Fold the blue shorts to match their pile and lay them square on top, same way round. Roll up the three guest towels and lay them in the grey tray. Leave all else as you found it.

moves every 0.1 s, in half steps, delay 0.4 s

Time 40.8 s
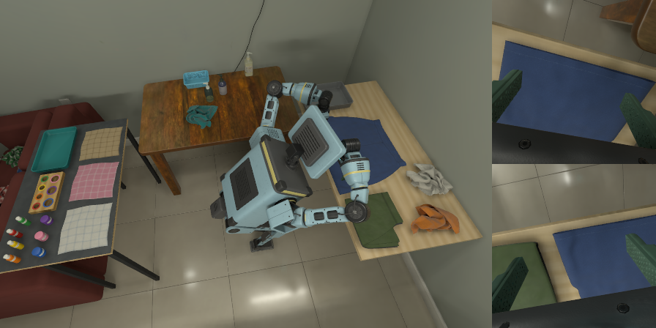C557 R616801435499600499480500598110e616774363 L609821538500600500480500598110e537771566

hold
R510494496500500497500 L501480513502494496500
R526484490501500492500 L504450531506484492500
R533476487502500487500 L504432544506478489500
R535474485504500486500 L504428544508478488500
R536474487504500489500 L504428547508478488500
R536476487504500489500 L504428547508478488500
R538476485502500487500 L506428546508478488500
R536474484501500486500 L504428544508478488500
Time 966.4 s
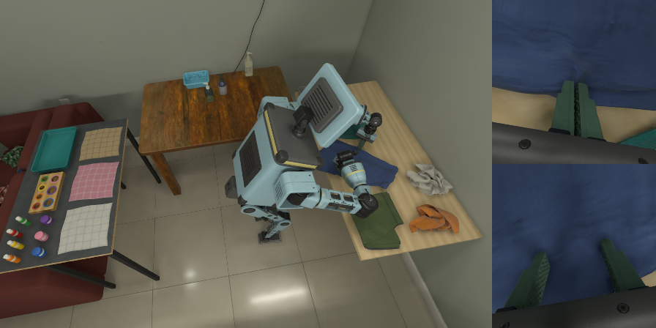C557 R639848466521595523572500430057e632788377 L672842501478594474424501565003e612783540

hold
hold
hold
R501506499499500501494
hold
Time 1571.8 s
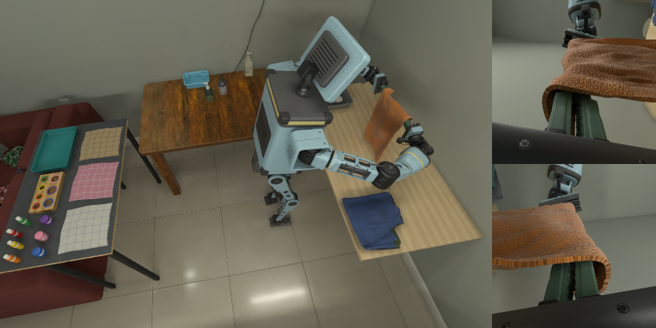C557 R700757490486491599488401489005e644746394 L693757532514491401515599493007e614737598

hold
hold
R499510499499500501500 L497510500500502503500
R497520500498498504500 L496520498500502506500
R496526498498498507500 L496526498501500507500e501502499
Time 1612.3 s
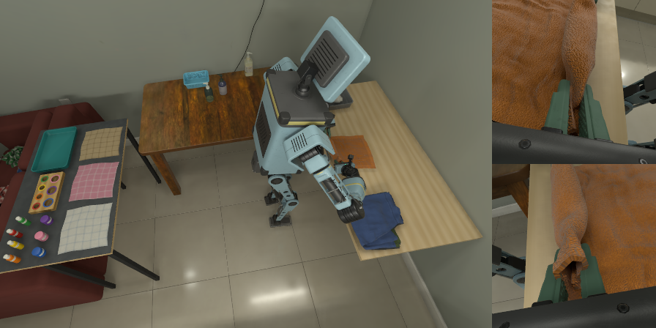C557 R631840479488553584599500514013e611780367 L626840520511553416401500487012e572778616

R504466502512502505500 L504466499484492515500
R506464500514502507495 L507466502485492516500
R506466500514502507495 L507466502485492516500
R508466501514502507495 L508466501482492516500
R506468500514502507500 L508468501482492516500
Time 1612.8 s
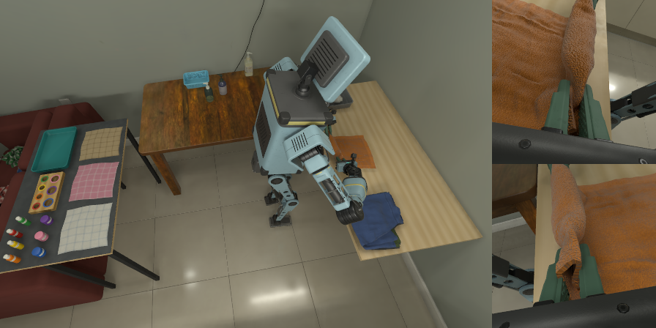C557 R633832479487545588599503513011e609779365 L626832519511546412402492483011e569777618

R506472500515502508500 L508470501482492516500
R507472502514502509500e494504500 L507472502483492517500
R507478502511502512500e500502500 L507478502485494519500
R508482501509502513500 L507482502487494522500
R506486500505502517500 L506486500490494525500
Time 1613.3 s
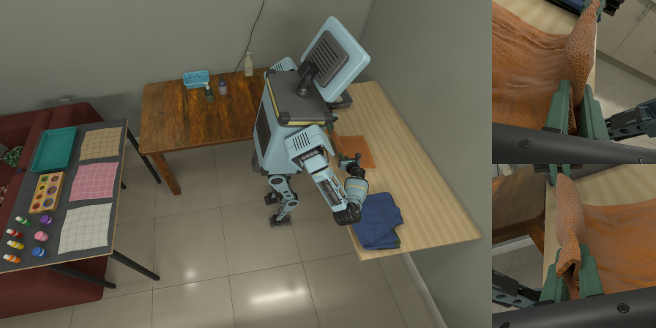C557 R634823480487533593599507512011e606781363 L629823520512533406405475479011e567777618

R506484500503502519500 L506484500493496525500
R506486500502502520500 L506486500491496526500
R506488500500504521500 L507486502491496526500
R506488500500504521500 L505488503493496528500
R504488499503502521500 L504488502493496528500
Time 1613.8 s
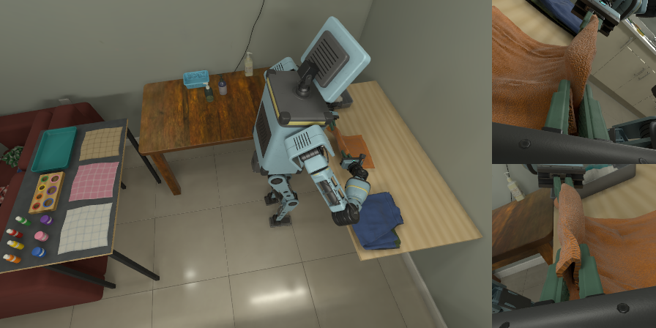C557 R636817480485523596598518511010e605782364 L631817520513523404413455478011e567778618

R506488500503502521500 L506488500491496529500
R507488499501504523500 L506488500491496529500e511490501
R507488499501504523500 L505490503491496529500
R506490500503502521500 L507490502491494529500
R506490500501502523500 L506490500492494531500
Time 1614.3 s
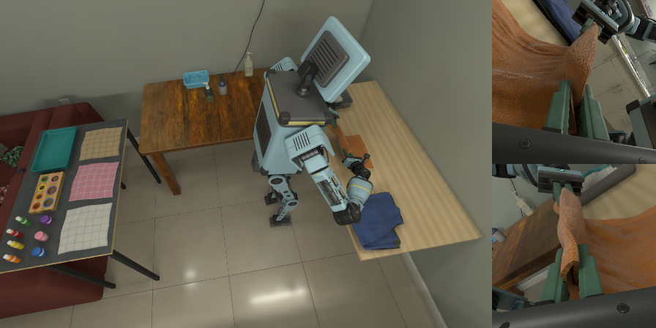C557 R638813480484518597593536509010e607781364 L632813520511519402428433479011e569776618

R507488499501504523500 L507488502491496529500
R506490500501504523500 L505490503491496529500
R506492500501504523500 L505492503491496532500
R507490499503502524500 L507490502491496532500
R507490499503502524500 L507492502491494532500
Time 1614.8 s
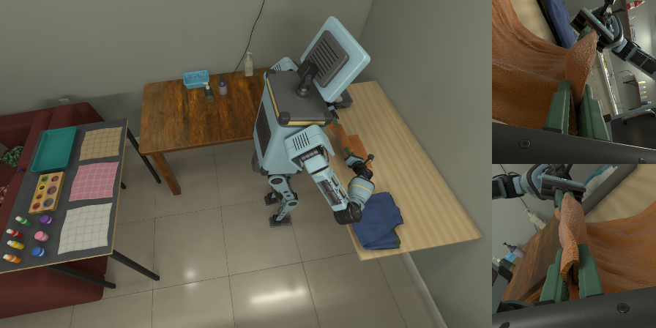C557 R640810480483513598584554507010e608781365 L634810520510514402451415483011e571775618

R507492499501504523500 L507492502491494532500
R507492499503504524500 L508490503491494532500
R510492499503504524500 L508490503491496532500
R510492499503504524500 L508492503491496532500
R510490499501504526500 L507494502491494532500
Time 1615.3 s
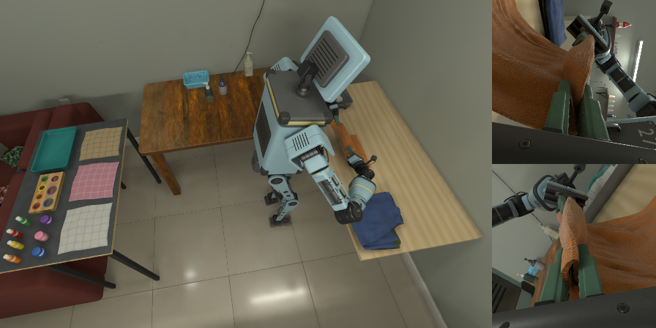C557 R641808481483508598570571506010e609781365 L635808520510509401478403489011e572775618

R507492499501504526500 L508492503491494532500
R509492498500502527500 L508492503492496534500
R510494499498502531500 L508492503495498534500
R510492499496502535500 L508494503495500534500
R509492498496500535500e516484500 L508494503495500534500
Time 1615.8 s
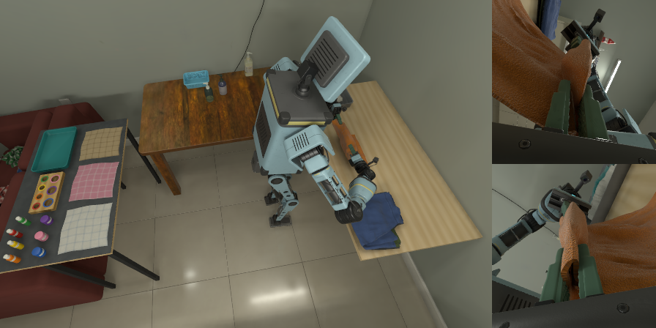C557 R644805481485503599550586505010e609781366 L638805521513503401511401499011e573774618

R509492498495500534500 L508492503494498535500
R510494499495500534500 L508494503494498535500
R510494499498500534500 L510494505495500534500
R510494499496500535500 L508494503495500534500e514484501
R510494499496500535500 L508494503495500534500
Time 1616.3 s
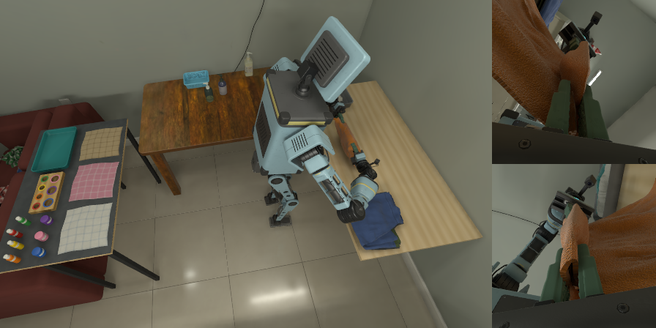C557 R646803481485501599525597503010e612779366 L640803521513501401539408504011e576772618

R510494499495500534500 L508494503496500535500
R508494501495500534500 L508496503495500537500
R510492499498500534500 L510494502494500535500
R510494499496500535500 L510494502495500534500
R510496499495500534500 L510494502495500534500
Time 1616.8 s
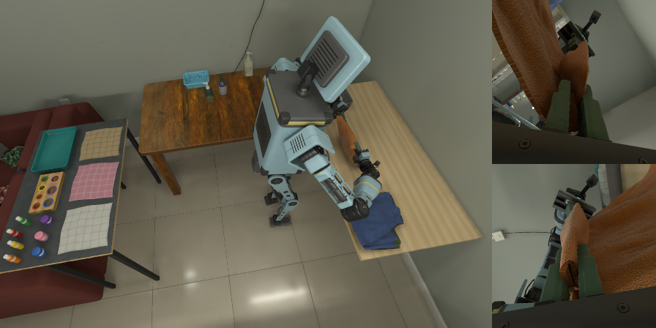C557 R648801482485500599494600499010e615776367 L642801521513500401566425509010e579769618

R510494499495500534500 L508496503495500534500
R508496501496500535500 L510496502495500534500
R510494499497500532500 L510494502495500534500
R510496499497500532500 L508494503495500534500
R508494501497500532500 L508494503495500534500
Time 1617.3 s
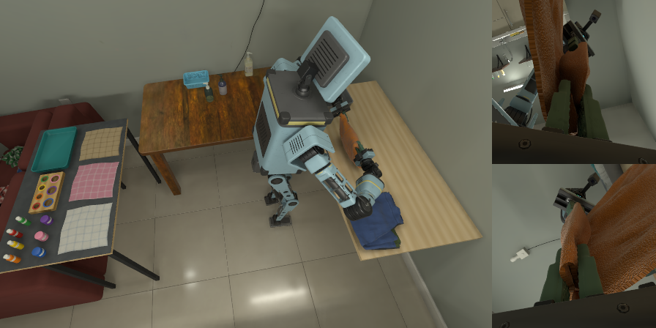C557 R651800482485499599463593495010e617774368 L645800522513499401587451512010e582767617

R508496501497500532500 L508498503495500534500
R507498499499500520500 L507498502497500521500
hold
hold
hold
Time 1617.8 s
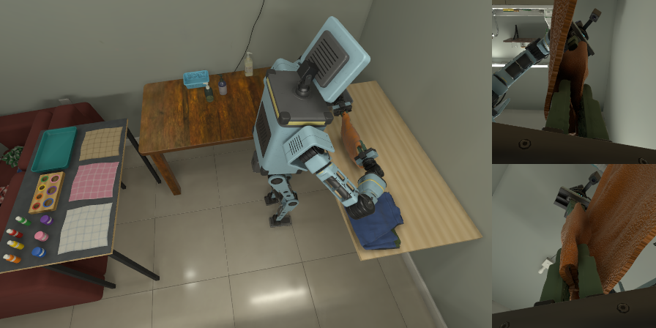C557 R653798482485497599436576492010e620772369 L647798522513498401597481513010e584765617

hold
R500500500499500501500
hold
hold
hold
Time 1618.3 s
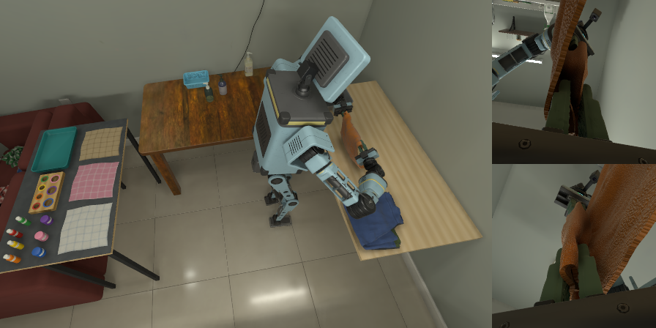C557 R654798482485497599430571492010e620771369 L648798522513498401599490513010e585765617

R503498500499502514500 L504498504498498515500
R506496500495502528500e508484501 L508498506494498529500
R508494501494500532500 L510498505495500534500
R513496499497500532500 L511496504495500534500
R513498499498500534500 L510498502495500534500
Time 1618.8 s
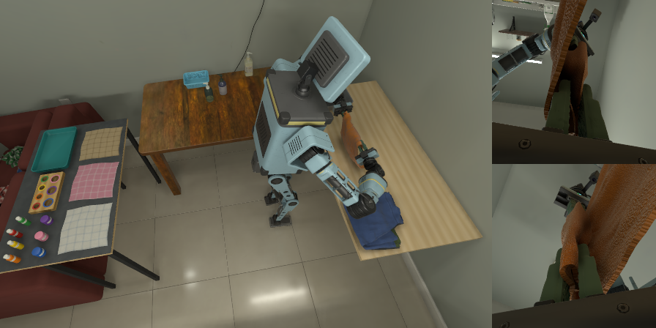C557 R654798483486497599427568492010e621771369 L649798522514497401599495514010e585765617

R510498499497500532500 L510498502495500531500
R511496501494500532500 L511496504495500531500
R511498501494500532500 L508498503497502532500
R511498501497498532500 L508496503497502532500e514484498
R510498499498498531500 L511498504495500531500e516484497
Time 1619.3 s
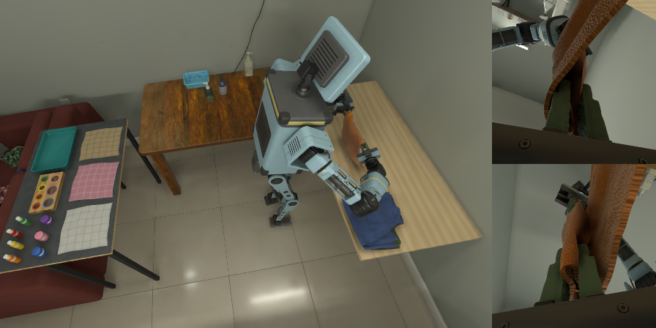C557 R657797483486497599411545489010e623768370 L651797523515497401597522514010e587763616

R510498499497500530500 L511498504495500531500e513490497
R511496501495500531500 L510496502497502530500
R511498501495498531500 L510498502497502530500
R513498499497498530500 L511498504497500530500
R511498498495500528500 L511500504495500528500
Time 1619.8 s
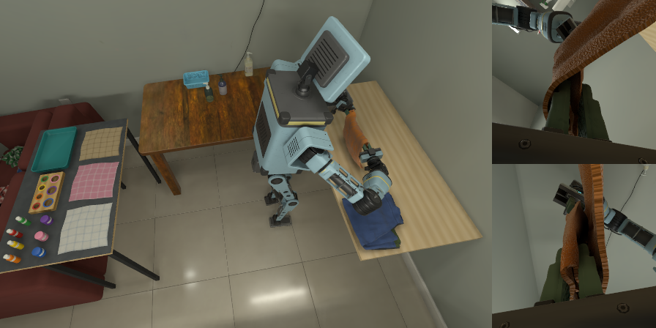C557 R660796483486497599402517487010e625766372 L654796524515496401586550511010e590760616

R510498499495500528500 L510498502495502528500
R511498501497500527500 L510498502495502528500
R511498501497500527500 L511498504495500528500
R511498501497498527500 L511498504495500528500
R510498499497498527500 L510498502497502527500
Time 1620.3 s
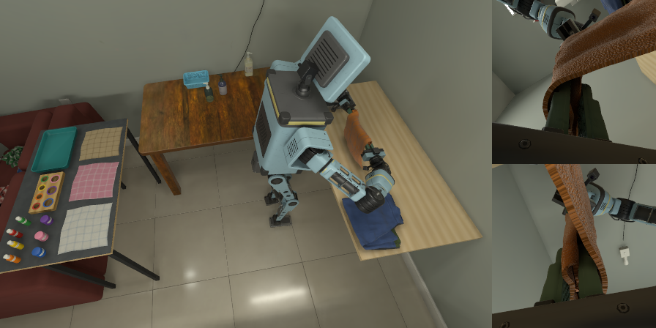C557 R663796484487497599402489486010e628764373 L657796524515497401569572508010e593758614

R510498499497500527500 L510498502497502527500
R510498499496500525500 L510498502496500525500
R510500499496498525500 L508500503497500524500
R510500502497498524500e511486509 L508498503497502524500
R510498502497500524500 L511498504497502524500
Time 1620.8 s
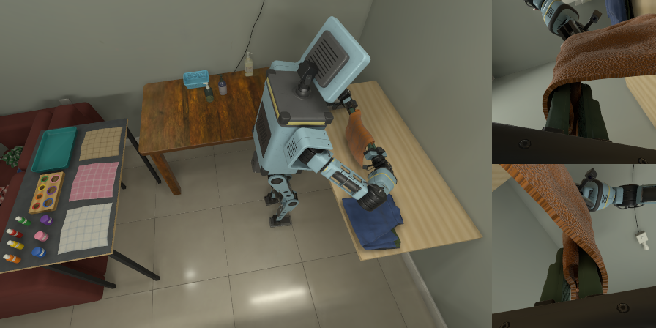C557 R666795484486497599408464486010e630762375 L660795524514497401549587504010e596757613

R510498499497500524500 L511500504497500524500
R510500499497500524500 L510500502497500524500
R510500499497500521500 L508498503496500522500
R508498501497498521500 L508498503496500522500
R508500501497498521500 L508500503497502521500
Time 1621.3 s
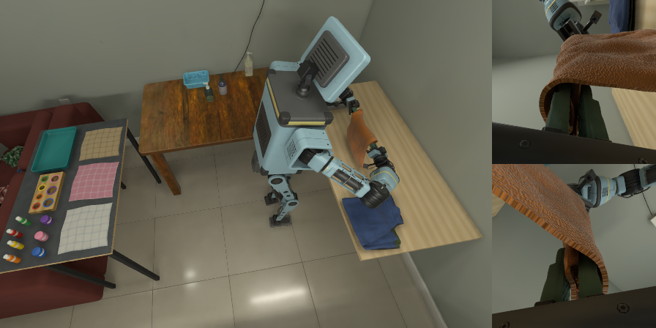C557 R668795485487497599418444487010e633759377 L663795525515497401528596501010e598755612

R508500501497500521500 L508500503497502521500
R510500499497500521500 L508500501497500521500
R510500499497500521500 L508500501496500520500
R508500501497500518500 L508500503497500518500
R507500499497498518500 L508500503497500518500
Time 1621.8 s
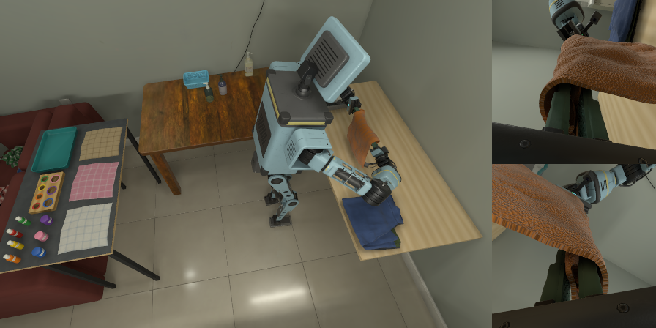C557 R671795485486497599431428489010e634758379 L665795525514497401508600498010e600754610

R507498499499498517500 L507498502497502518500
R504500499499500511500
L501500501
hold
hold
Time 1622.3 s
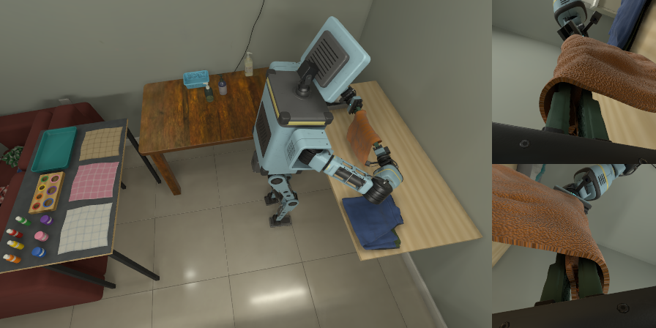C557 R673795485486497599446417490010e636756381 L668795526515497401490599495010e602753609

hold
hold
hold
hold
hold
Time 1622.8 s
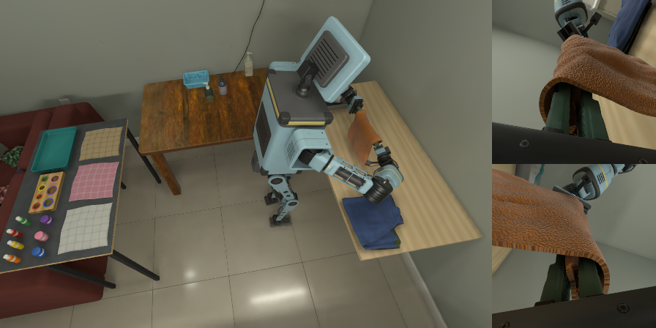C557 R674795485487497599448415490010e636756381 L668795526514497401487599495010e603753608

hold
hold
hold
L499500501500500503500
R497506500500500506500 L496506501498500507500
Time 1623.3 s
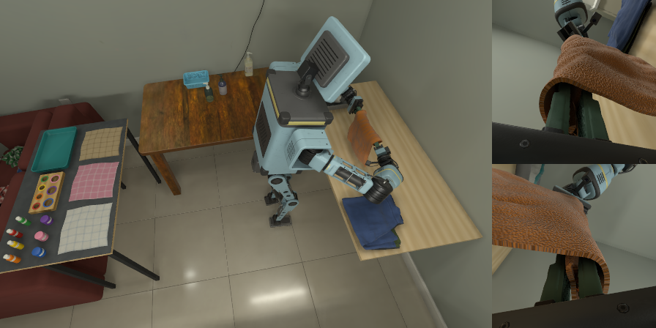C557 R674795485487497599448415490010e636756381 L668795526514497401487599495010e603753608

R493512498499498511500 L493512501498500510500e503498497
R492516497498498515500 L492516499498500513500
R493516498498500515500 L490514498498500515500
R490518498499500517500 L489518499497502518500
R487518498497498518500 L489518499497502518500
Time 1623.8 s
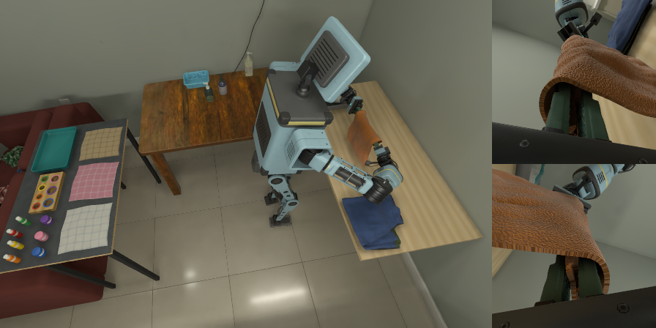C557 R673796485487497599450414491010e636756381 L667796526515497401484599494010e603753608

R487518498497498518500 L487518498497500518500
R487518498497498518500 L486520499497500518500
R485520498496498520500 L484520500497500518500
R485520498496500520500 L483520499499500520500
R482522497494500521500 L482522497500500521500
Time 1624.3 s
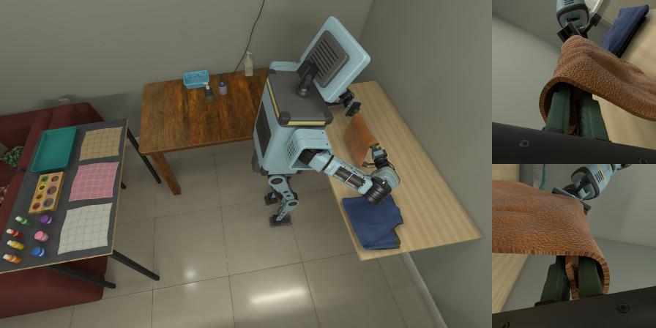C557 R670800485486497599464407492010e636758382 L665800525514497401470595492010e603754607

R480522496493500522500 L479522497500500521500
R480520496493500522500 L477520499502500520500
R478522496493500522500 L477520499502500520500
R476522494493500522500 L476522497501502523500
R475522496493500522500e500494497 L475524496501500523500
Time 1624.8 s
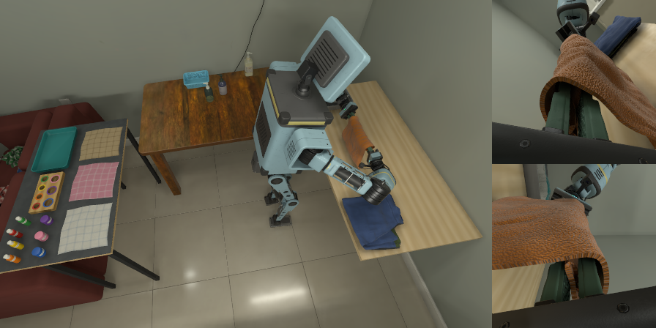C557 R665807484486499599484401497010e635760381 L659807524515499401452587491010e602755608

R475522496491500524500 L475522496501500523500
R473522497491500524500 L472524498501500523500
R472526495490502522500 L472524498503500521500
R472528495489502521500 L470524497506500522500
R470526497486502520500 L470526497510498520500
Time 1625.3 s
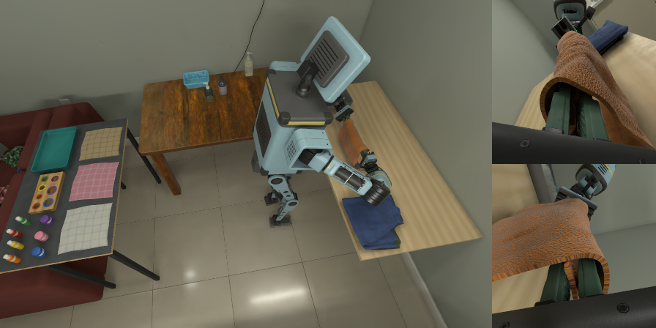C557 R659812483486503599502400503009e634759380 L653812523515502401437577492010e601756609

R468526497483502517500 L468528497512498519500
R469528495485502516500 L468528497512498519500
R468528494483502517500 L469528495512498519500
R469528495483504517500 L470528497512498516500
R473528497484504515500 L473528497512498516500
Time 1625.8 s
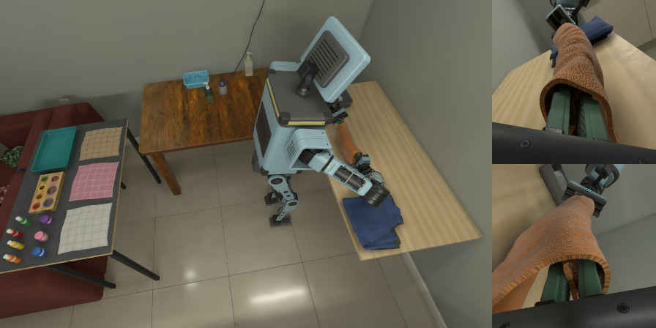C557 R651819482487511598522403514009e634759379 L645819522515511402423564495010e599755610

R476530497484502512500 L473528497513498515500
R479530497484502509500 L478528496513498512500
R479528497481502506500 L482530497516498510500
R482528497481500503500 L483530499518500505500
R486528499482500500500 L485528498518500505500
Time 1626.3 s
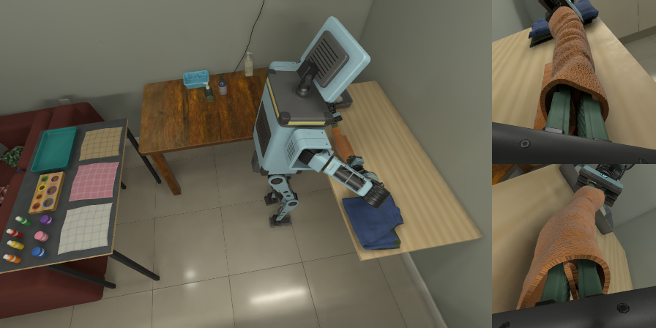C557 R643827481487524596536411527009e633758377 L637827521514524404414551500010e598754612

R486528499482502500500 L485528498517500507500
R487526498483502502500 L487524498515500505500
R489526496484500500500 L489524499515500502500
R490524498484500500500 L489524499514500504500
R492520499486502502500 L492522499512500505500
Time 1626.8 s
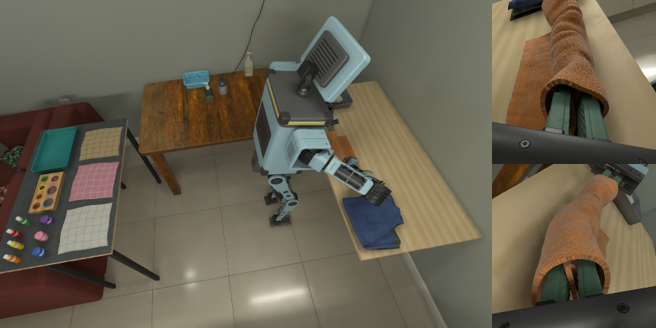C557 R638835480487539591539418541009e634757378 L632835520513540409410544506010e599753611

R496512498 L496512501
R499504499497500500500 L497504500503500500500
hold
L500500500
R500500500499500501510
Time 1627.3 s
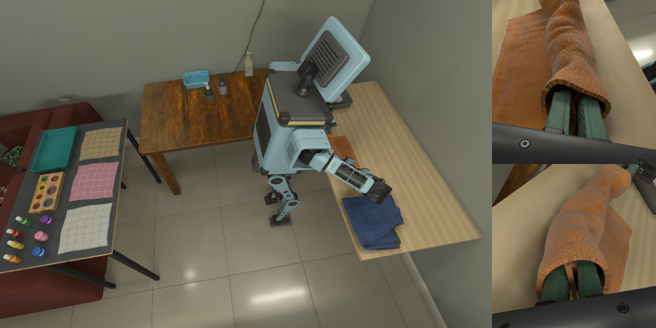C557 R635841480488551585541424551009e635756380 L629841520512551415409540511010e601753609

R500500500499500501506
hold
R500500500
hold
hold
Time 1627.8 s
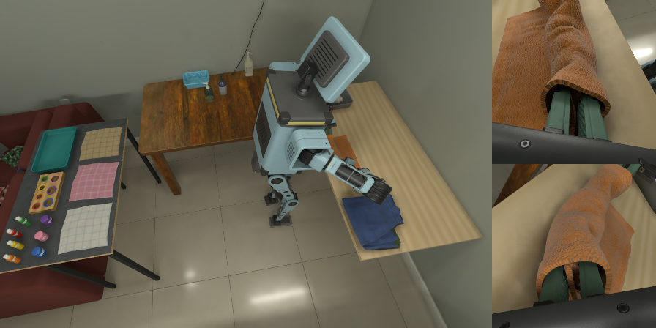C557 R635841480488551585541425552019e636756381 L629841520512551415409540511010e601753610

R500500497 L500500500501502501500
R502496493
R502494487
R502492485
R501490480
R503488476
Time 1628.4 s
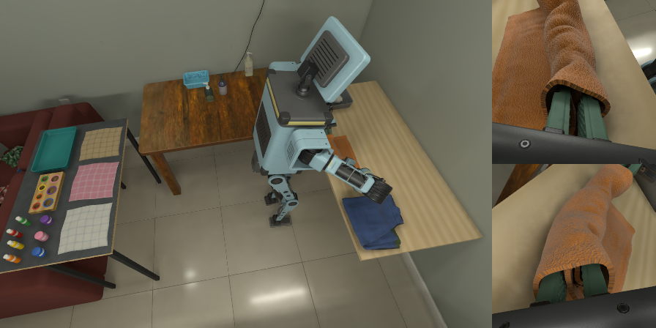C557 R635841480488552585541425552016e636756381 L629841519512551415409540512010e601752609

R504488475500500497500
R503488473500496494500
R503486470501494489500
R505486472502492487500 L500500503
R505488472502492487500
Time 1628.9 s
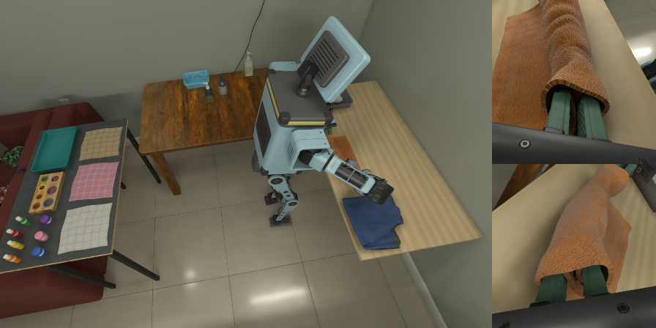C557 R636838474488552585540424552016e634752377 L629841519512551415409540512010e602752609

R504486475501492489500
R503486476501492489500
R503488479501494489500
R501492480502494490500
R501492483502494493500e487496485
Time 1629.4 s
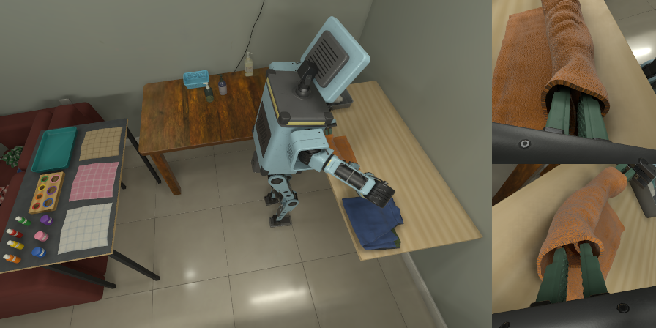C557 R637835467488552585529420553015e632747373 L629841520512551415409540512010e602752609

R502494485500496494500
R502496490500498494500
hold
hold
R501500501505476463508e484518485
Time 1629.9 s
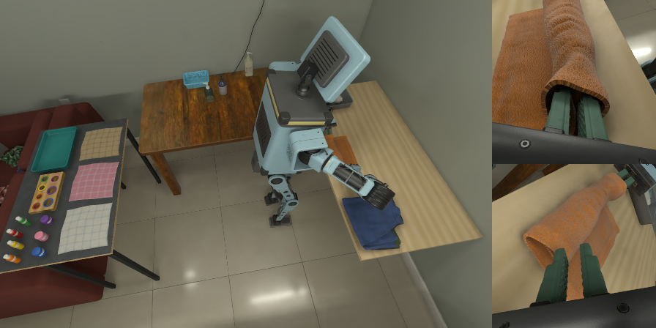C557 R638832462488552585519417553015e629744369 L629841520512551415409540512010e602752609

R500500500510452424515
R500502497511446410500e472530474
R500500500511446410507
R500500500511446410500
R501498499513446409507
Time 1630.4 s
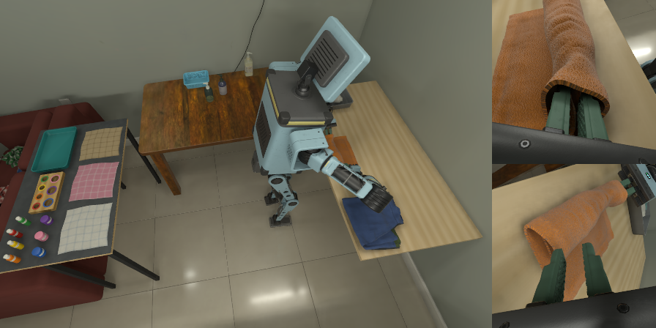C557 R638832461487552585494414551027e627745366 L629841520512551415409540512010e602752609

R500500497513446409500
R500502500511446410508
R500500500511444410500
R500500500510444409507
R500500500511446410500
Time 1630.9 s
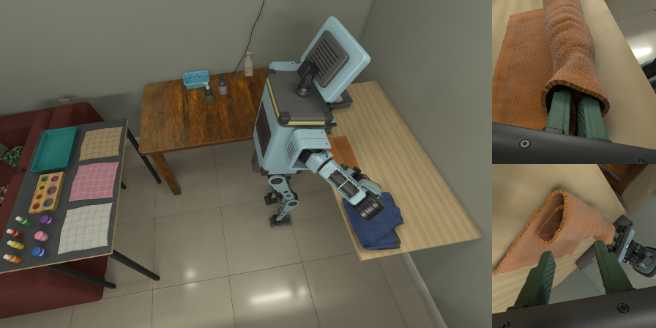C557 R638832461488551585412455515044e620752361 L629841520512551415409540512010e602752609

R500500500511446410507
R501500499511446410500
R500500500513444409508
R500502500513444409500
R500500500511444410507
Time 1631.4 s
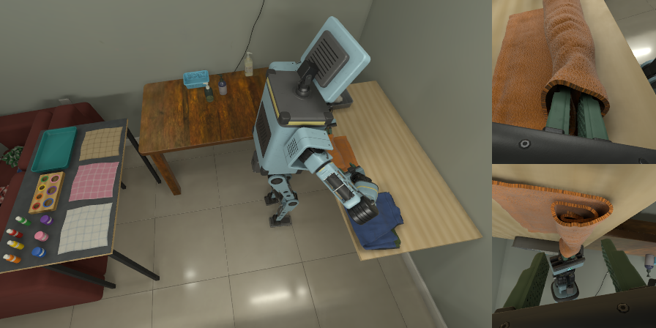C557 R638832461488552585415538464065e615758358 L629841520512551415409540512010e602752609

R499500499511444410500
R500500500511446410507
R500500500511446410500
R500500500511444410508e490512498
R500500500511444410500
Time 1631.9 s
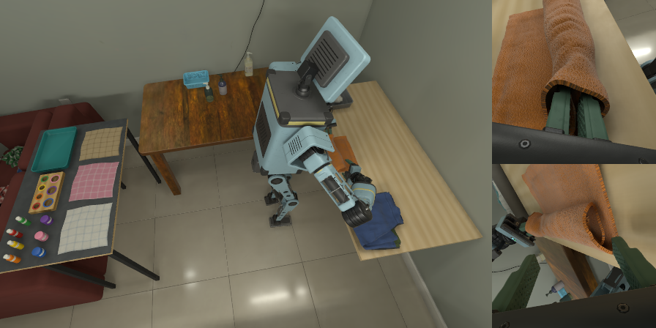C557 R638832461488552585500585448081e611764357 L629841520512551415409540512010e602752609

R500500500512448417500
R500500500507468448500
R500502500503488482500
hold
hold
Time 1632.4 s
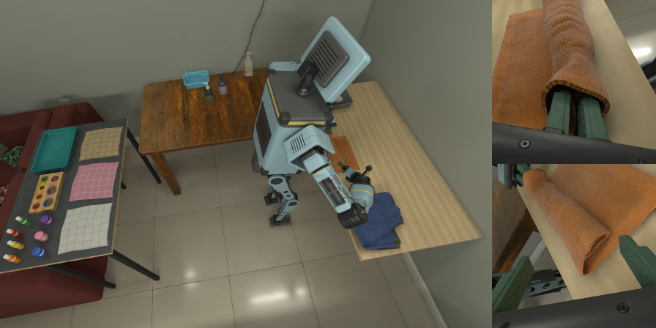C557 R638832461488552585584551481096e607768356 L629841520512551415409540512010e602752609

R500500506502498496500
R499500511501496492500
R499502514499494487500
R498502515501492486500
R496504517502490485500
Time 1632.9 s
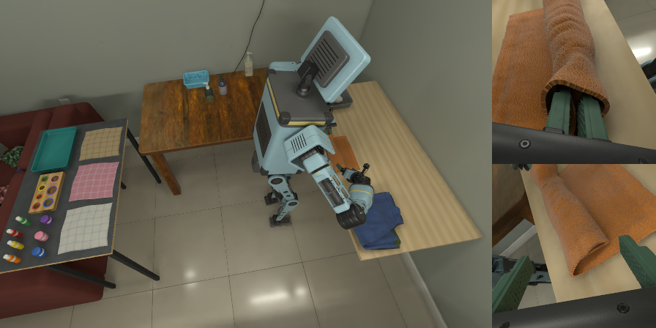C557 R638832461488552585592537491096e606769356 L629841520512551415409540512010e602752609

R496506517501490483500
R499508517501490483500
R499510520503488482500
R499512520501488480500
R497512518501488480500
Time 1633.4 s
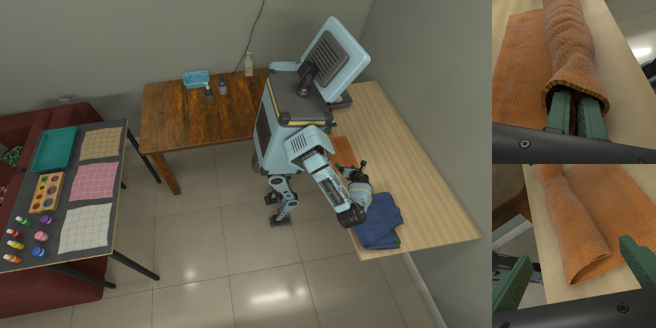C557 R637833465488552585597525498096e607771358 L629841520512551415409540512010e602752609

R497512518503488482500
R497514518501490483500
R497516521
R497518518499498496500e515506516
R497520518e513506515
